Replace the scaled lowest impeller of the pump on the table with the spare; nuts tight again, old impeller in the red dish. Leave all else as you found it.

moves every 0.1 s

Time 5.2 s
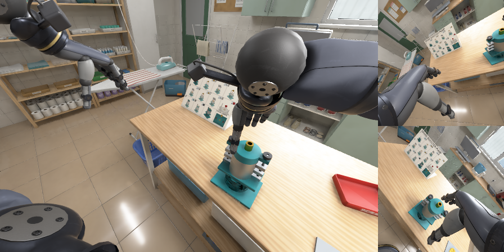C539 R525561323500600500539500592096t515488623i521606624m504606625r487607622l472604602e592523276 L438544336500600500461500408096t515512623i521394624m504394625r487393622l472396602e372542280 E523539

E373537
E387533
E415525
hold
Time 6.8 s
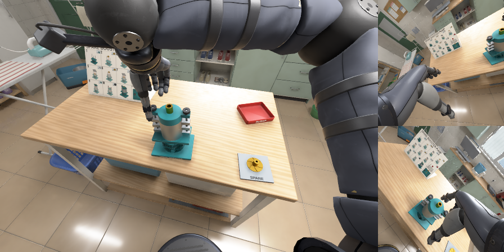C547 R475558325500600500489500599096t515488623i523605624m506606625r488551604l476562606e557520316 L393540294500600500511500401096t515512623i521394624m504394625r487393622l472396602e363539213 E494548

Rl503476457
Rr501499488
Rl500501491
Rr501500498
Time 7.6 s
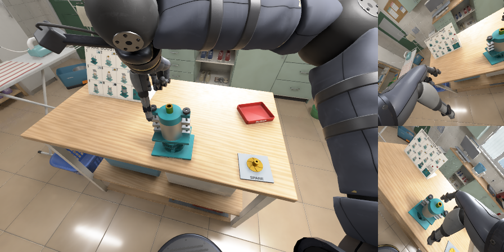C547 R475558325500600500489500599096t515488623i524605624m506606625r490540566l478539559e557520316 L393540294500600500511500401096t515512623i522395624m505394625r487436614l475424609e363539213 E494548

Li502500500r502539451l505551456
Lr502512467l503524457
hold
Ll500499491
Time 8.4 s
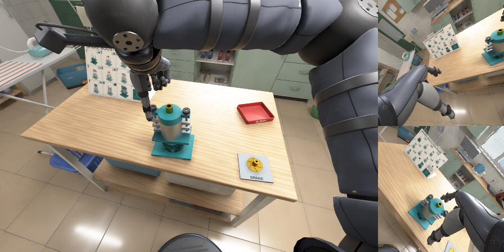C547 R475558325500600500489500599096t515488623i524605624m506606625r490540566l478539559e557520317 L393542296502600500508500400096t515512623i524395624m506394625r490460566l478461559e362540215 E494548

L499516521501507495500
L502520527501510494500
L506524534500513495500e496531535
L514526539501515496500e497535547
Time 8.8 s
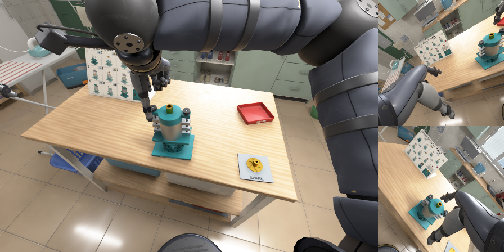C547 R475559325500600500489500599096t515488623i524605624m506606625r490540566l478539559e557520317 L395552309510599500491501400096t515512623i524395624m506394625r490460566l478461559e360552226 E494548

L523527545501517497500e502529549
L531525546501518499500e506522550
L538523545501519501500e510517551
L543521541502519503500e514513550
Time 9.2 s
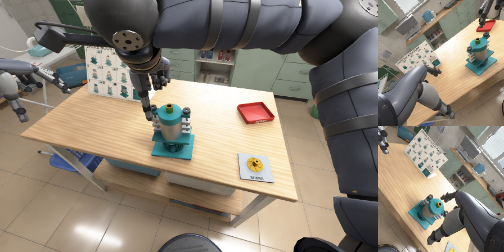C547 R475558325500600500489500599096t515488623i524605624m506606625r490540566l478539559e557519316 L409562328511599498464502407096t515512623i524395624m506394625r490460566l478461559e363562248 E494548

L545517536502518504500e517507548
L543514530502516505500e516502540
L537511524503514505500e516499534
L530508517503511505500e513500525
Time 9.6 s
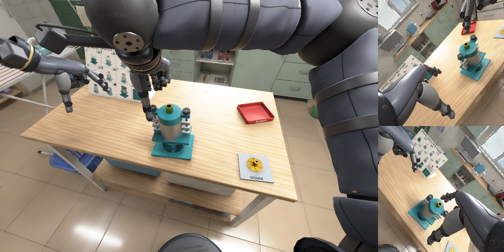C547 R475558325500600500489500599096t515488623i524605624m506606625r490540566l478539559e557520316 L426568341502600499443500418096t515512623i524395624m506394625r490460566l478461559e370563267 E494548

L520505510502507504500e508498515
L510502504
L502500501501501500500
hold
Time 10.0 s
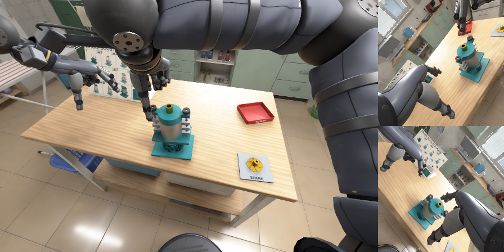C547 R475558325500600500489500599096t515488623i524605624m506606625r490540566l478539559e557520316 L430569343500600500439500421096t515512623i524395624m506394625r490460566l478461559e373563272 E494548

hold
hold
hold
R500501498498500501500
R498503495496500503500
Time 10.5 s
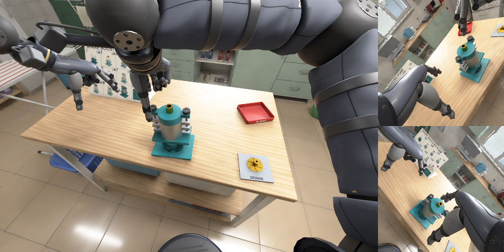C547 R475558324500600499489501599096t515488623i524605624m506606625r490540566l478539559e557520317 L430569343500600500439500421096t515512623i524395624m506394625r490460566l478461559e372563272 E494548

R495505493493501506500e504503501
R493507489489501509500e507505502
R492508485486502511500e509508503
R491507481482503513500e510512504
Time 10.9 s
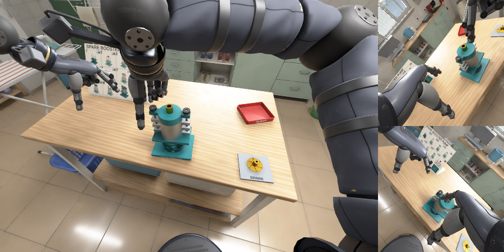C547 R471562318485597481490518598096t515488623i524605624m506606625r490540566l478539559e559522317 L430569343500600500439500421096t515512623i524395624m506394625r490460566l478461559e372563272 E494548

R489505477478504515500e512513504
R488502473475506518500e514513503
R487497471471508519500e516515503
R487490470466510520500e517518503
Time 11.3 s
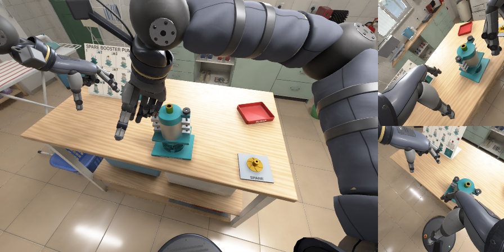C547 R464561305457574449490553584096t515488623i524605624m506606625r490540566l478539559e565528319 L430569343500600500439500421096t515512623i524395624m506394625r490460566l478461559e373563272 E494548

R487482470462512520500e518521503
R489474473458514520500e520522502
R491466478454516520500e522525501
R494457486450517520500e523525499
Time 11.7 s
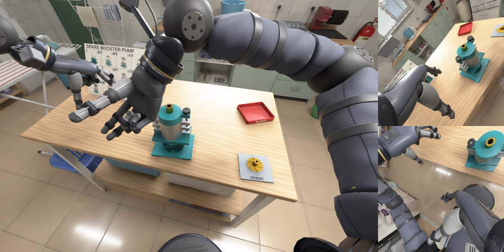C547 R458546293429516432483590539096t515488623i524605624m506606625r490540566l478539559e573537320 L430569343500600500439500421096t515512623i524395624m506394625r490460566l478461559e373563272 E494548

R499451498446518518500e524528498
R504448511442519516500e525527496
R509449525439520515500e526528494
R515453539436519514500e525529493
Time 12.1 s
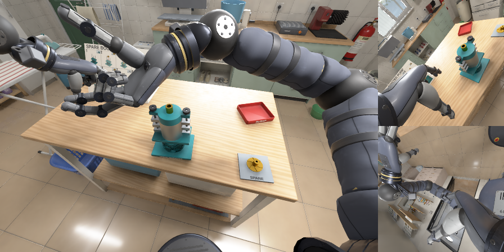C547 R460521301417451473461585465096t515488623i524605624m506606625r490540566l478539559e584548318 L430569343500600500439500421096t515512623i524395624m506394625r490460566l478461559e373563272 E494548

R521461550434518513500e524526491
R524472558434517513500e524522489
R525483561436515512500e519519490
R524493559439514511500
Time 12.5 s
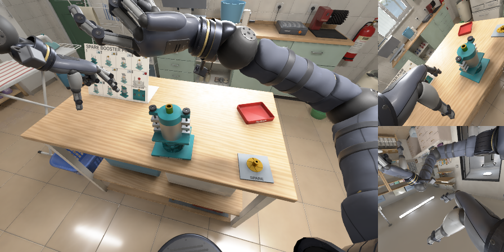C547 R471510329429448548437517424096t515488623i524605624m506606625r490540566l478539559e593556314 L430569343500600500439500421096t515512623i524395624m506394625r490460566l478461559e372563272 E494548

R522504554442514511500
R521512548445513510500
R521520543447513510500
R522527538449514509500
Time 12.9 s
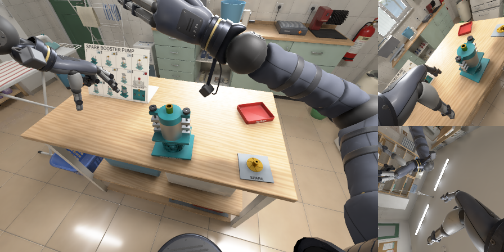C547 R479517349446489583427458446096t515488623i524605624m506606625r490540566l478539559e598559311 L430569343500600500439500421096t515512623i524395624m506394625r490460566l478461559e372563272 E494548

R523532532452515508500
R523535524455515507500
R522537517457515505500
R521537510460515503500e500499500
